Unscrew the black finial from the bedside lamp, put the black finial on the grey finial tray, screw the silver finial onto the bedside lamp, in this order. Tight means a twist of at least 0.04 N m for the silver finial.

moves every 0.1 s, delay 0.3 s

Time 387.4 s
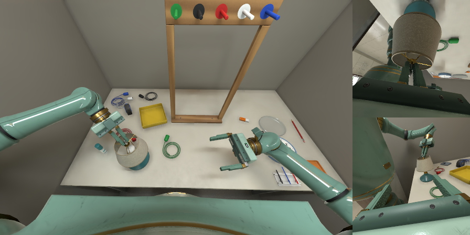C553 R537613291401507486486502599110e618591235 L446618306549576458565500576011e376565272

L501502499501516500500
L501502499500516500500
L501502500500516500500
L501502499501510500500
hold
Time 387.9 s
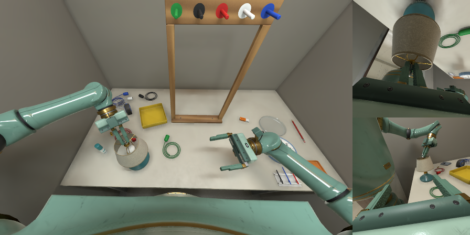C553 R537613291401507486486502599110e618591234 L446618306534577446585500553011e382565280

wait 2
L501501499
L501500499
hold
L500499499
L500498499
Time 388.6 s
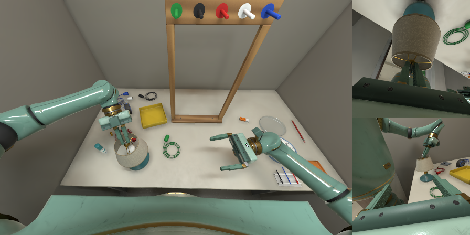C553 R537613291401507486486502599110e618591234 L446618306526577441592500540011e385565283

hold
L500500500
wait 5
L501499499
L501498499
L500497499
L500500500
hold
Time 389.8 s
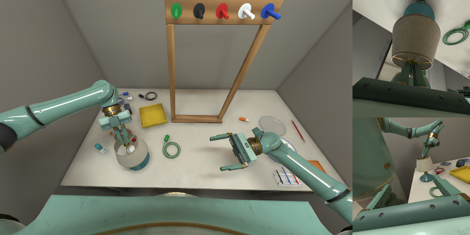C553 R537613291401507486486502599110e618591234 L446618305526577442592500540011e385565283

hold
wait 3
L501499499500500500512
hold
hold
hold
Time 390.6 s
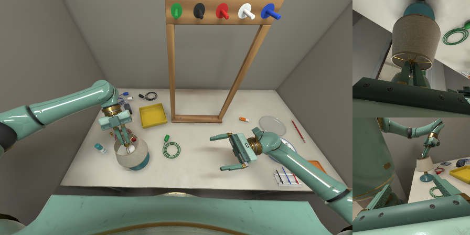C553 R537613291401507486486502599110e618591234 L446618306526577442592500540011e385565283

L499499500502500501500
L500497500509500504500
L500495499515500507500
L500497499517500507500
L500500500517501507500
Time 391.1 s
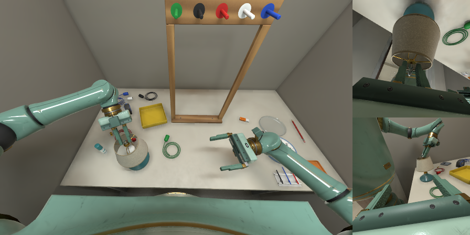C553 R537613291401507486486502599110e618591234 L446617305525579444592500540023e385565283

L500501500517501507500
L501501500517500507500
L501501499517500507500
L500501499517500508500
L500501500517500508500
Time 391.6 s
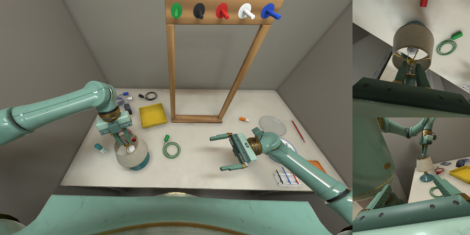C553 R537613291401507486486502599110e618591234 L446617305512595471592500540023e381563279

L500500500514500506500
L500500499508500503500
L500500499
hold
hold
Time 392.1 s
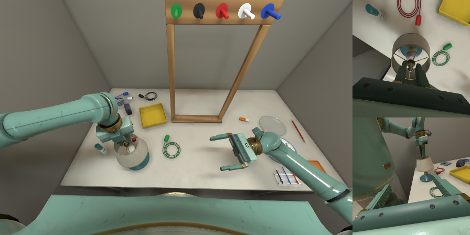C553 R537613291401507486486502599110e618591234 L446617306500600499592500540023e380563278

L499499500500500500497
L499500500500500500494
hold
L500500500500500500494
hold
L500499500500500500496
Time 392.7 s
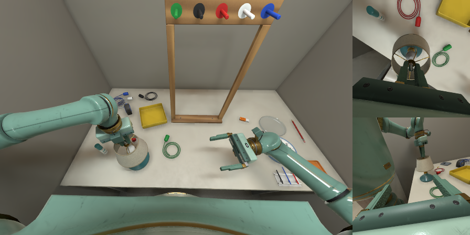C553 R537613291401507486486502599110e618591234 L446617306500600500592500540017e379563277

hold
L500499500500503500500
L500500500500520500500
L500500500500539499500
L500501500500548499500
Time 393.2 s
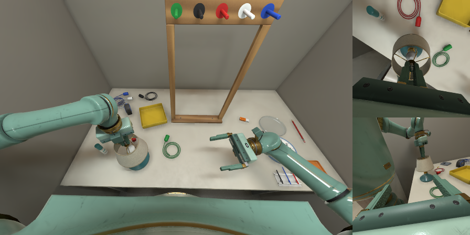C553 R537613291401507486486502599110e618591234 L446618305500600500592500540011e379563277

L500501500500549500500
L500501500500549500500
L500501500500549499500
L500501500500549499500
L500501500500546499500
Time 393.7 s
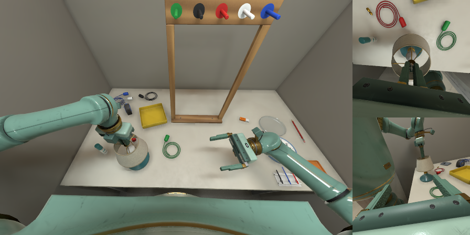C553 R537613291401507486486502599110e618591234 L446618306500600500597500476011e380564277

L500501500500529500500
L500501500500511500500
hold
hold
L500501500500499500510
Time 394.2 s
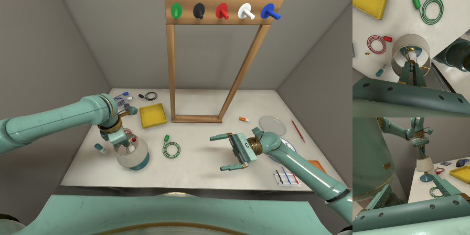C553 R537613291401507486486502599110e618591234 L446618306500600500551500414011e380566276

L500501500500499500509
hold
hold
L500499500500496500500
L500499500500477500500
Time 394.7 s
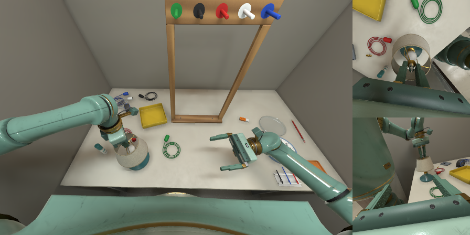C553 R537613291401507486486502599110e618591234 L446618306500600500549500413021e380566276

L500500500500457500500e500499500
L500500500500447500500
L500499499500445501500
L500499499500444501500
L500499500500444500500
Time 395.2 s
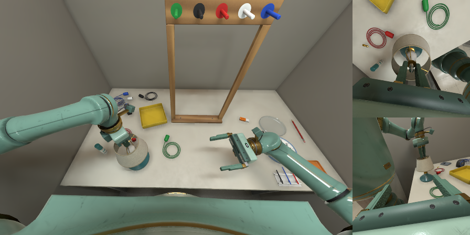C553 R537613291401507486486502599110e618591234 L446618306500600500575500434020e380566276

L500500500500444500500
L500500500500444501500
L500499500500444501500
L500499499500444500500
L500499500500445500500
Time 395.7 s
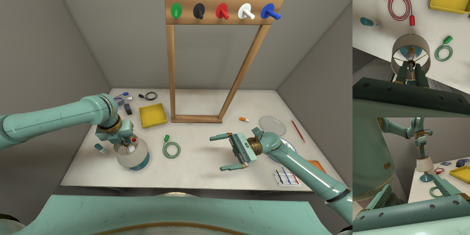C553 R537613291401507486486502599110e618591234 L446618306500600500595500530020e379563277

L500500500500445500500
L500500500500444501500
L500500499499444501500
L500499499499445500500
L500499499500445500500
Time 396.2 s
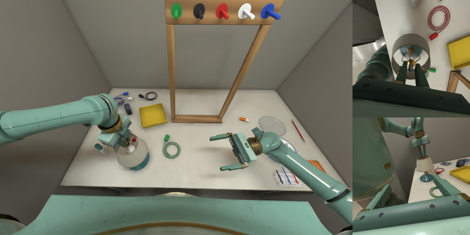C553 R537613291401507486486502599110e618591234 L446618306500600501523499597020e379560278

L499499500500444500500
L500500500500444500500
L500500500500444501500
L500499500500445501500
L500499500500445500500
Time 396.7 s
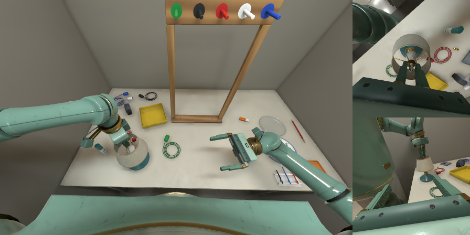C553 R537613291401507486486502599110e618591234 L446618306500600500428500569020e379557279

L500499499500448500500e499500499
L500500499500467500500
L500500500500488500500
hold
L500499500500500500494
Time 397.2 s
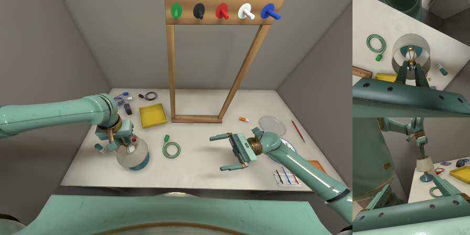C553 R537613291401507486486502599110e618591234 L446617306500600500403500476020e379555280

hold
L500500499500500500495
hold
L500500499500500500496
hold
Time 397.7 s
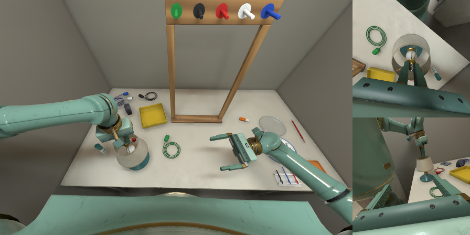C553 R537613291401507486486502599110e618591234 L446617306500600500406500465014e379556280

L500500499500504500500
L500501499500523500500
L500501499500544500500
L500501499500554500500
L500502499500556499500
L500502499499556499500
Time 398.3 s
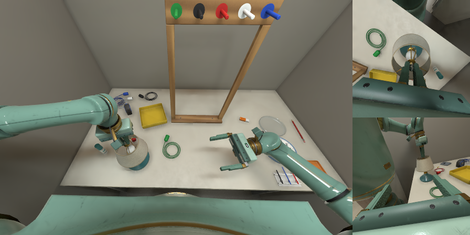C553 R537613291401507486486502599110e618591234 L446618306500600500402500478011e379556280

L500502499500556500500
L499502500500556500500
L499502500500557500500
L499502500500556500500
L499501500500556500500
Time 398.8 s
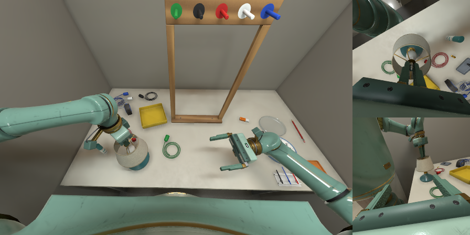C553 R537613291401507486486502599110e618591234 L446618306500600500430500571011e379558279

L499501500500556500500
L499501500500557499500
L499501501500556499500
L499501501501556500500
L499501501501556500500
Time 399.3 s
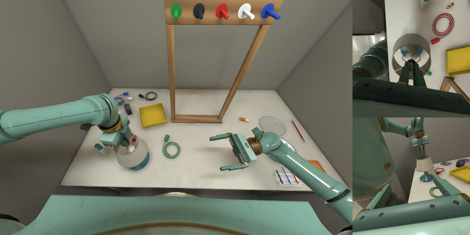C553 R537613291401507486486502599110e618591234 L446618305500600500526500597011e379560279

L499501501501556499500
L500501501500556499500e501509497
L500501501500556500500
L500501502501556500500
L500501502501557499500
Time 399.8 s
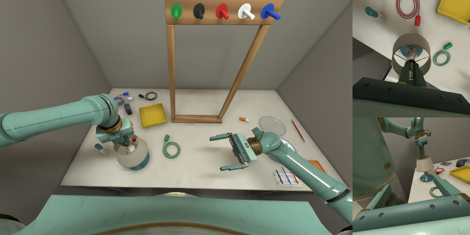C553 R537613291401507486486502599110e618591234 L446618305500600500596500527011e379562277

L500501501500557499500
L501501501500552499500
L501501501500533499500
hold
hold
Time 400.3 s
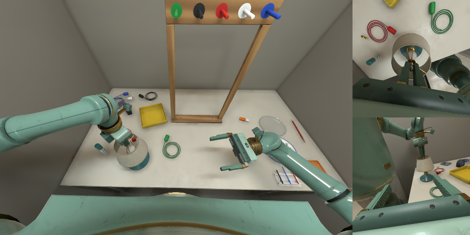C553 R537613291401507486486502599110e618591234 L446618305499600500572500431011e380565277

hold
L500500500500500500500
hold
hold
hold
L500500500
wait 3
L500500500500500500510
L500500500500500500509
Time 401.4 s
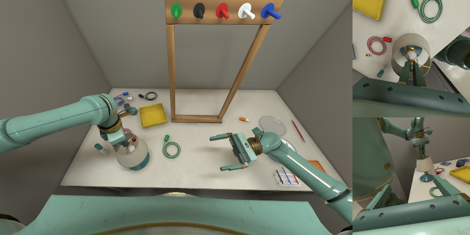C553 R537613291401507486486502599110e618591234 L446618305499600500549500413011e380566276

hold
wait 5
L500499500500495500500
L501500500501475500500
L501501501501455500500
L500501500500446500500
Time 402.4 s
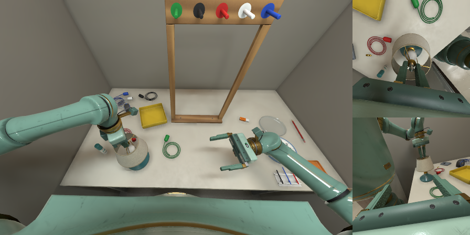C553 R537613291401507486486502599110e618591234 L446618305500600500549500413020e380566276

L500500500500444500500
L500499500500444501500
L500499500500444501500
L500500499500445500500
L500500499500445500500
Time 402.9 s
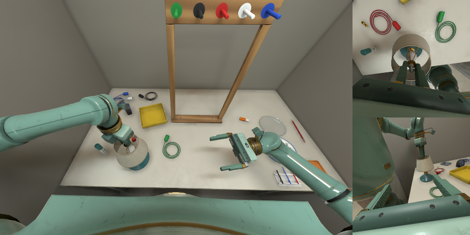C553 R537613291401507486486502599110e618591234 L446618306500600500596500471020e379564277

L500499500500444500500
L500499500499444500500
L500499500499444500500
L499499500500444501500
L500500499500445501500
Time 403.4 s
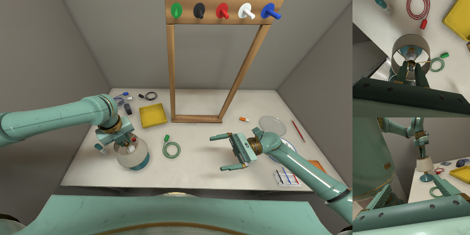C553 R537613291401507486486502599110e618591234 L446618306500600501574500568020e379561278

L500500499500445500500
L500499500500444500500
L500499500499444501500
L500500499499445500500
L500500500500445500500
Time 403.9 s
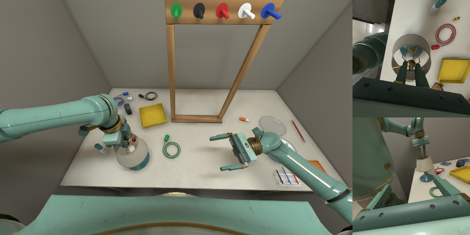C553 R537613291401507486486502599110e618591234 L446618306500600501480499598020e379558279

L500499500500444501500
L500499500500444501500
L500499499500444500500
L500500499500450500500
L500500500500470500500
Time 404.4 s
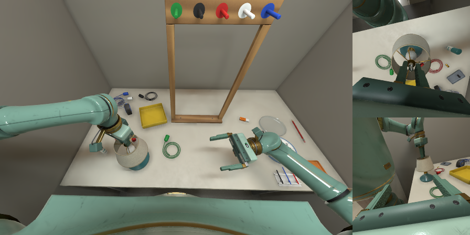C553 R537613291401507486486502599110e618591234 L446618306500600500406500533020e379556280

L500500500500489500500
hold
L500499499500501500494
hold
hold
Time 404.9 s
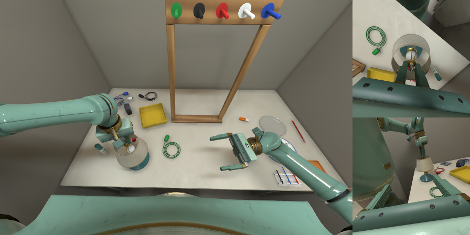C553 R537613291401507486486502599110e618591234 L446618306500600500406500465020e379554280

L500500500500500500495
hold
L500500500500500500496
hold
hold
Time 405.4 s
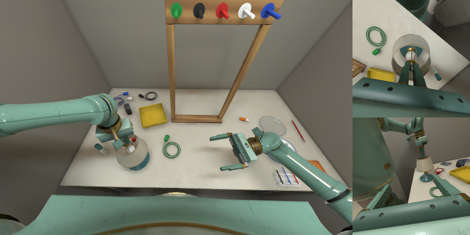C553 R537613291401507486486502599110e618591234 L446617305500600500406500466012e379554280

L500500500500505500500
L500501500500525500500e500506498
L500501500500545500500
L500501500500554499500
L500502500500556499500
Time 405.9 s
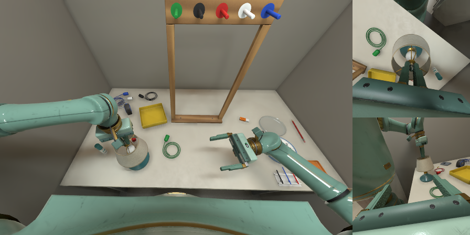C553 R537613291401507486486502599110e618591234 L446617306500600500404500473011e379554280

L500502500500556500500
L500502500500556500500
L500501500500556499500
L500501500500556499500
L500501500500556499500
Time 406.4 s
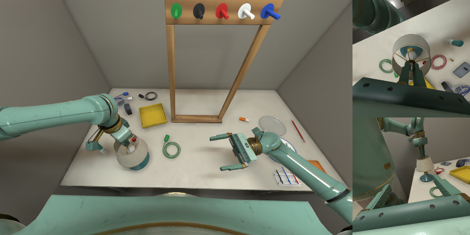C553 R537613291401507486486502599110e618591234 L446618306499600500424500565011e379557280

L500501500500557500500
L500501500500557500500
L500501500500556499500
L500501501500556499500
L500501501500556499500
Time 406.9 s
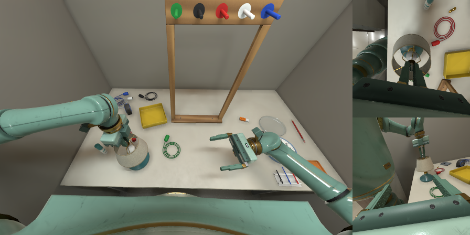C553 R537613291401507486486502599110e618591234 L446618305499600500518500598011e379559279

L500501500501556499500
L500501501501556499500
L500501501500556499500e501509497
L500501501500556500500
L500501500501556499500
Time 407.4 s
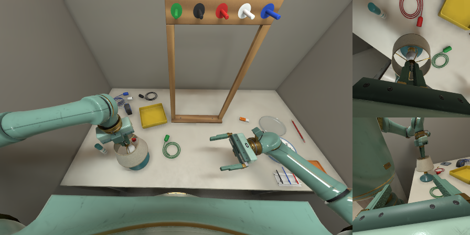C553 R537613291401507486486502599110e618591234 L446618305500600500594500535011e379561278

L500501501501556499500
L500501501500556499500
L500501501500551500500
L501501501500531500500
hold
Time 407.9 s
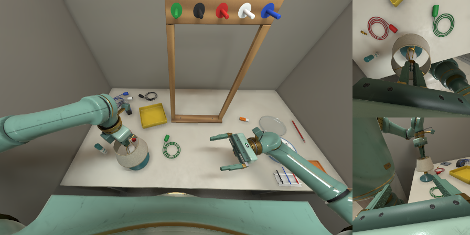C553 R537613291401507486486502599110e618591234 L446618305500600500578500438011e380565277

L500501500500502499500
hold
hold
L500500500
hold
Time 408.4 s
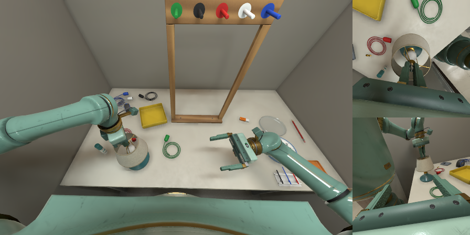C553 R537613291401507486486502599110e618591234 L446618305500600500549500413011e380566276

hold
hold
L500500500500500500510
L500500500500500500509
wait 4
L500500500500498500500
L500500500500479500500
L501500500500458500500
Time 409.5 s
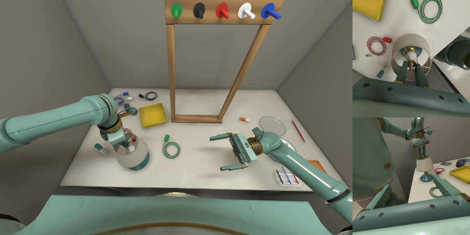C553 R537613291401507486486502599110e618591234 L446618305500600500549500413020e380566276

L501500500500447501500
L500500500500444501500
L500499500500444501500
L499499499500444500500
L500499499500444500500
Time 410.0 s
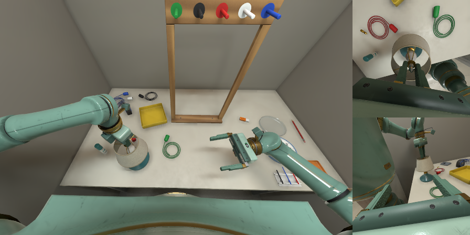C553 R537613291401507486486502599110e618591234 L446618306500600500590500457020e380564277

L500500499500445501500
L500500500500445501500
L500500500500444500500
L500499500500444500500
L500499500500444501500
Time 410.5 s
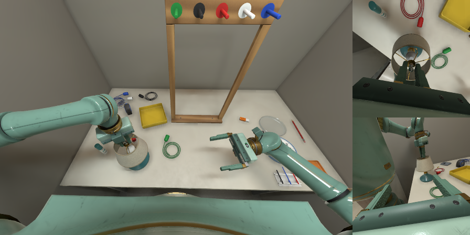C553 R537613291401507486486502599110e618591234 L446618305500600500583500556020e379561278

L500499500500445501500
L500500499499445500500
L499500499500444500500
L500499500500444500500
L500499500500445500500
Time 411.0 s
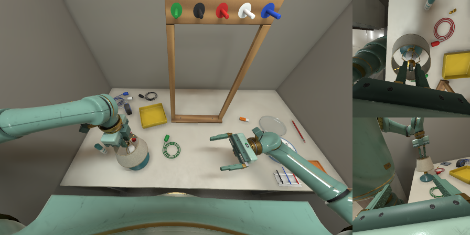C553 R537613291401507486486502599110e618591234 L446618306500600501494499600020e379558279

L500499500499445500500
L500499500499444501500
L500500500500444501500
L500500499500444500500
L500499499500447500500
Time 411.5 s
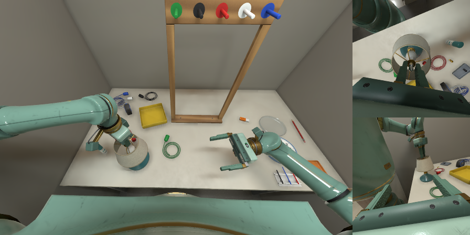C553 R537613291401507486486502599110e618591234 L446618306500600500411500546020e379556279

L500499500500465500500
L500500500500487500500
hold
L500499499500500500494
hold
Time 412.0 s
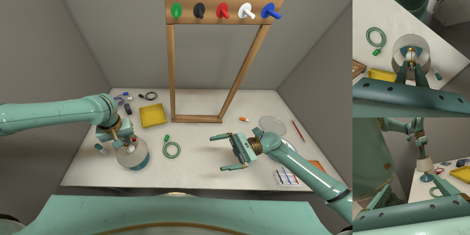C553 R537613291401507486486502599110e618591234 L446618306500600500406500466020e379554280

L500500500
L500500500500500500495
hold
L500500500500500500496
hold
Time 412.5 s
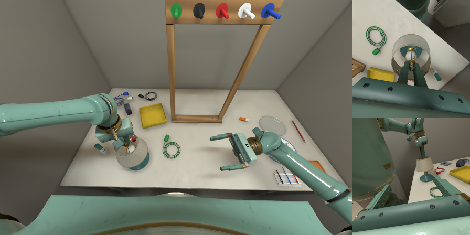C553 R537613291401507486486502599110e618591234 L446618306500600500406500465011e379554280

hold
L500500500500503500504
L500500500500521500500
L500501500500542500500e500507498
L500501500500553500500
L500501500500556499500
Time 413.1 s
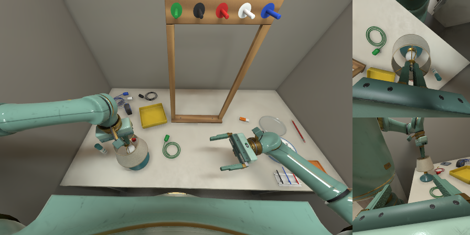C553 R537613291401507486486502599110e618591234 L446618306500600500406500467011e379554280

L500501500500556499500
L500501500500556499500
L500501500500556499500
L500501500500556499500
L500501500501555500500
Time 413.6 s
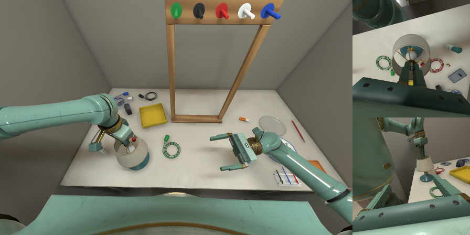C553 R537613291401507486486502599110e618591234 L446618306500600500416500554011e379557280

L500501500501555500500
L500501500500556499500
L500501500500556499500
L500501500500556499500
L500501501500556500500
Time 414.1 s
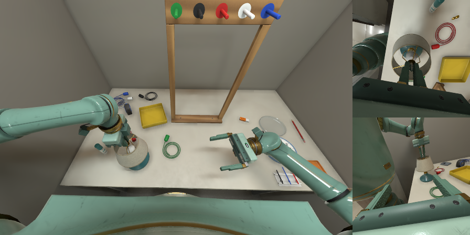C553 R537613291401507486486502599110e618591234 L446618306499600500503500600011e379559279

L500501501500556500500
L500501501500556499500
L500501500500555499500
L500501501501555499500
L500501501501556499500e501509496
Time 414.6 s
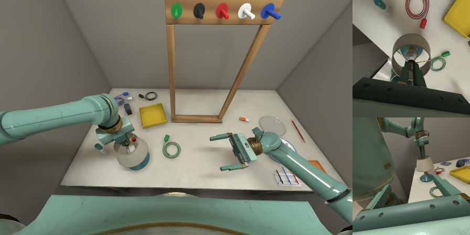C553 R537613291401507486486502599110e618591234 L446618306499600500588501548011e379561278

L500501501500556499500
L500501500500556499500
L501501500500553499500
L501501501500535499500
hold
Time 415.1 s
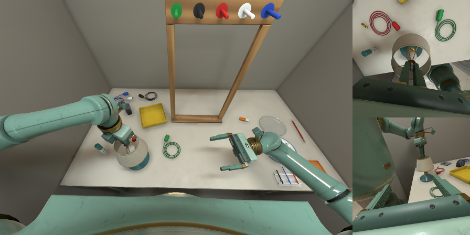C553 R537613291401507486486502599110e618591234 L446618306500600500586500449011e380564277

L501501500500502500500
hold
hold
L500500500500500500500
hold
